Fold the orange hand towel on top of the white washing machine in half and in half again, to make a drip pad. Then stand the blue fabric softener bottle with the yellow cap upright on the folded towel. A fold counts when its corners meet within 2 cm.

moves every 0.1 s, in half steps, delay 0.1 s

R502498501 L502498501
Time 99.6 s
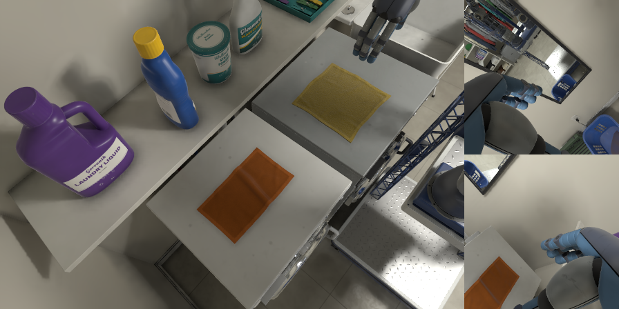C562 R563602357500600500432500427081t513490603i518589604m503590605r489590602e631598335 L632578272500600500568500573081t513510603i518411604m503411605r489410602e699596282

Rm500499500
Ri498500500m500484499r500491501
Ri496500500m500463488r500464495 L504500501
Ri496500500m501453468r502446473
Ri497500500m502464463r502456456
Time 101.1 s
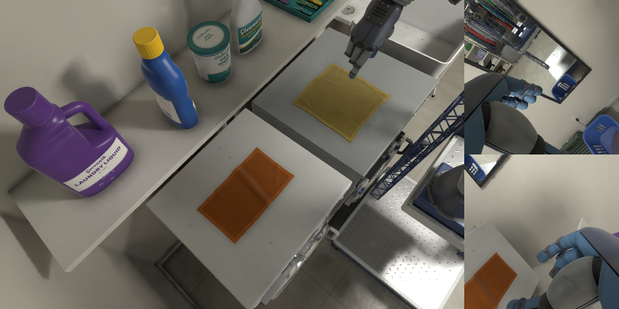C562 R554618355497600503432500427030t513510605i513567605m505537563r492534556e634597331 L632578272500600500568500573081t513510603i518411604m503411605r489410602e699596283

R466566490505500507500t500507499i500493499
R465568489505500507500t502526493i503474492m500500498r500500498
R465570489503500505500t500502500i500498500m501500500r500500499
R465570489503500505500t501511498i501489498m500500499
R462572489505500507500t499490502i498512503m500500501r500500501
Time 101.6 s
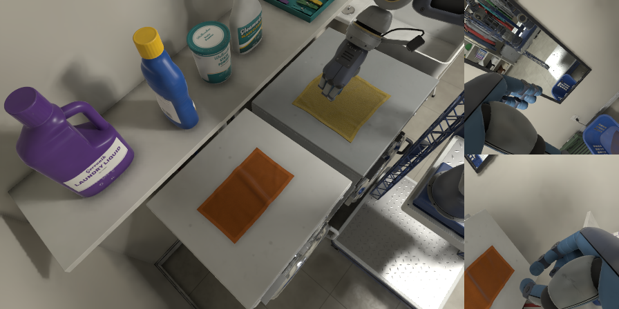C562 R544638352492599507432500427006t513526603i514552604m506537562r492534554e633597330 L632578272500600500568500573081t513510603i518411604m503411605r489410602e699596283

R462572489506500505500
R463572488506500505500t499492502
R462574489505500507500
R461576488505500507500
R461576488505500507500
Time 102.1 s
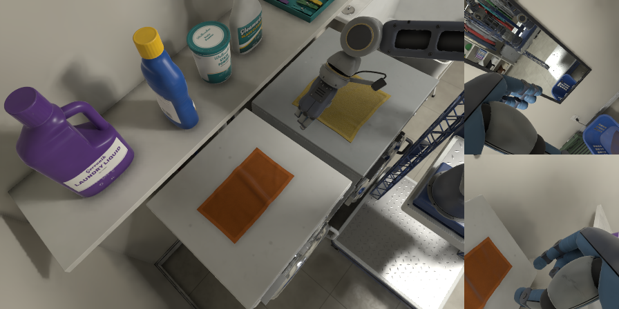C562 R532658349487598512432500427017t512519605i513559605m505537562r492534555e627599332 L632578272500600500568500573081t513510603i518411604m503411605r489410602e699596283

R461576488505500507500
R461578488505500507500
R459580487505500507500
R459580487505500507500
R459582487506500505500e451524525
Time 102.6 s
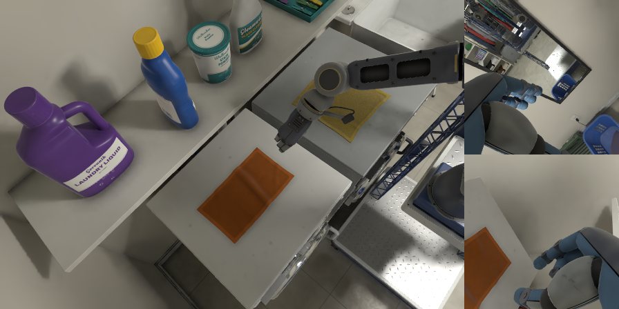C562 R520681345481597517432500427017t512519605i513559605m505537562r492534555e615603335 L632578272500600500568500573081t513510603i518411604m503411605r489410602e699596283

R456582487505500507500e447528526
R456584487505500507500e444532524
R456584487505500507500
R456586487505500507500
R455586486506500508500
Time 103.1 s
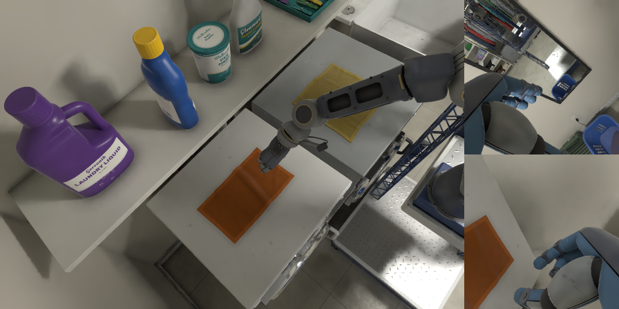C562 R508704342476595522432500426017t512519605i513559605m505537562r492534555e600613343 L631578272500600500568500573081t513510603i518411604m503411605r489410602e699596283

R455588486506502508500
R453588487506502508500
R453586487505500507500
R456582487503500505500
R461576488503500505500
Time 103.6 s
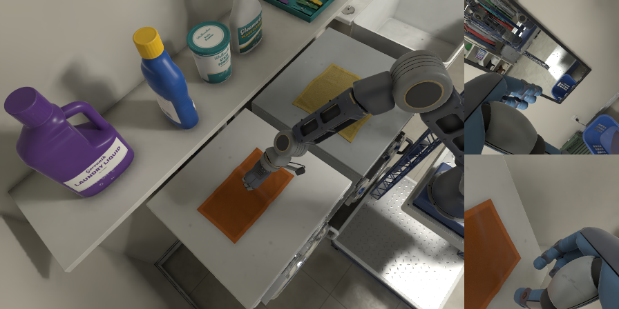C562 R494729338471592527432500427017t512519605i513559605m505537562r492534555e584631354 L631578272500600500568500573081t513510603i518411604m503411605r489410602e699596283

R465568489503500505500
R475544492
R491516498
R500500500502500501500
hold
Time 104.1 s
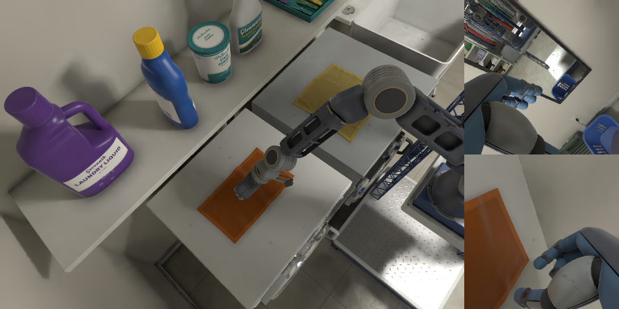C562 R489739336469591529432500427017t512519605i513559605m505537562r492534555e578642358 L631578272500600500568500573081t513510603i518411604m503411605r489410602e699596283

hold
R491506495498500499500
R473520483495500496500
R462530474494498495500
R459532474492498494500
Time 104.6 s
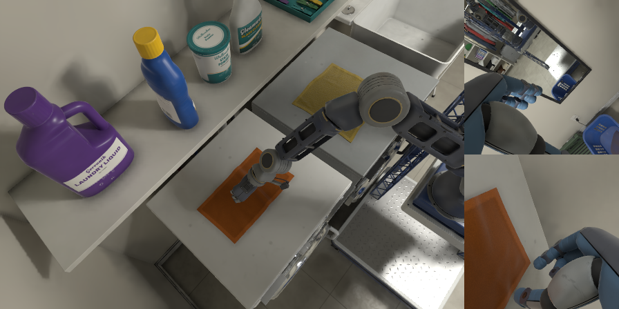C562 R483743333471592526432500427017t512519605i513559605m505537562r492534555e573646351 L631578272500600500568500573081t513510603i518411604m503411605r489410602e699596283

R459530477495500493500
R461528475495500493500
R461528475494500495500
R459530477494500495500
R461530478494500495500
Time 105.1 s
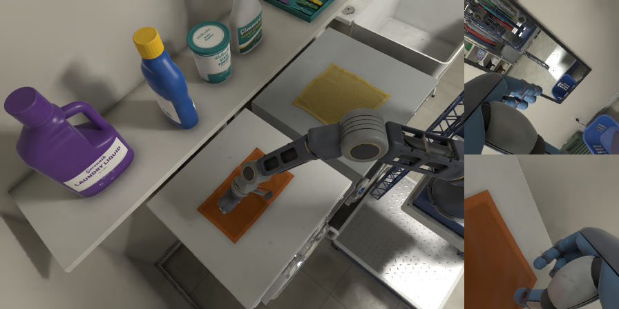C562 R472752326477595521432500426017t512519605i513559605m505537562r492534555e563658335 L631578272500600500568500573081t513510603i518411604m503411605r489410602e699596283

R462528477494500495500
R464528478494500495500
R464528478495500496500
R470532483497500495500
R479534488
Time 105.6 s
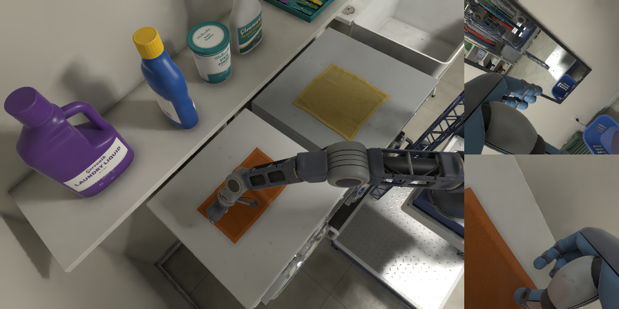C562 R462761320483597516432500426017t512519605i513559605m505537562r492534555e558679327 L631578272500600500568500573081t513510603i518411604m503411605r489410602e699596283

R491534492498500499500
R498530499
R500522503
hold
R502498501
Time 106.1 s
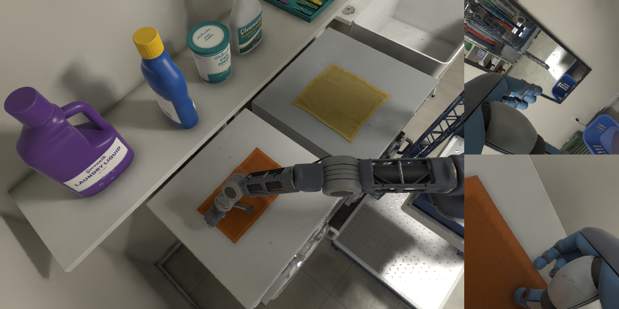C562 R460768319483597515432500426017t512519605i513559605m505537562r492534555e558690326 L631578272500600500568500573081t513510603i518411604m503411605r489410602e699596283

hold
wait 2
Rt501500499
R503496503
hold
hold
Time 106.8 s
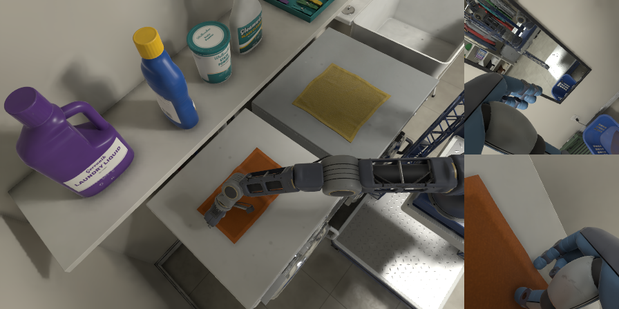C562 R461768319484597516432500426017t513519604i513560605m505537562r492534555e558690327 L631578272500600500568500573081t513510603i518411604m503411605r489410602e699596283

R503496500t500506499i500494499m500500499
R504498498t501516496i502485496m500500497r500500498
R506502499t502524492i503477492
R506504499t501517495i502484495m500500497r500500497
R506504499t501505499i501496499m500500497
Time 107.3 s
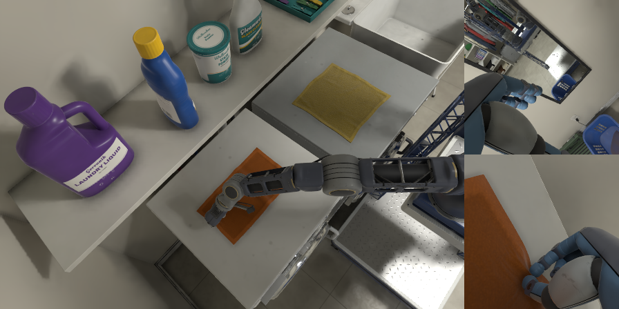C562 R461769319483597516432500426000t514533601i514546602m505537559r492534553e558689327 L631578272500600500568500573081t513510603i518411604m503411605r489410602e699596283

R503504500t500502501i500499501r500500498
R503506500t500500501i500501501m500500497r500500498
Rt500499501i500502501r500500498
R504508501t500498501m500500498r500500498
Rt499497501i499503501r500501499
Rt499496502i499503502m500500501
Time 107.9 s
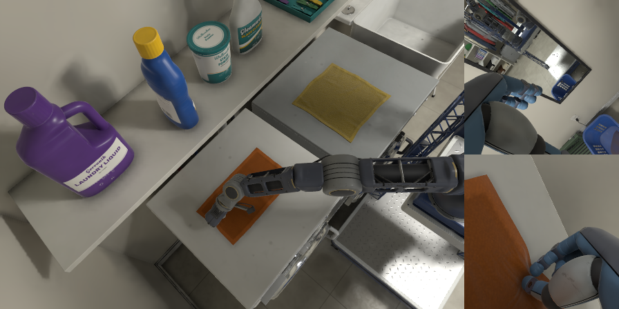C562 R461769319483597515432500426000t512531603i514548604m506537556r492535550e558689327 L632578272500600500568500573081t513510603i518411604m503411605r489410602e699596283

Ri499504502m500500502r500501501
Rm500500503r500500502
R502498501500500500500
Rm500500502r500499502
R503498503498502499500i500502501m500500502
R509496502
R513498503r500500501
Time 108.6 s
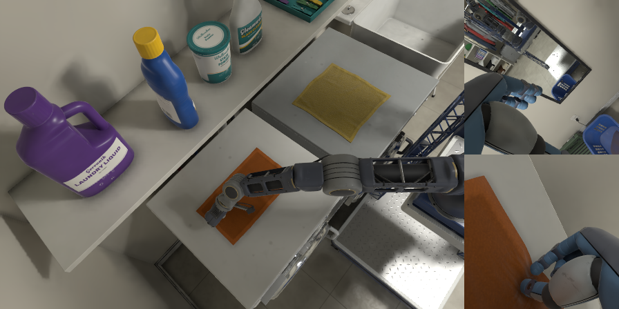C562 R461768319484598515432500427002t512529604i513551605m506537559r492534552e558688327 L631578272500600500568500573081t513510603i518411604m503411605r489410602e699596283

R512500502i500499500m500500501
R507504501
R504506501
Rt501500500
R504504501
Rr500500501
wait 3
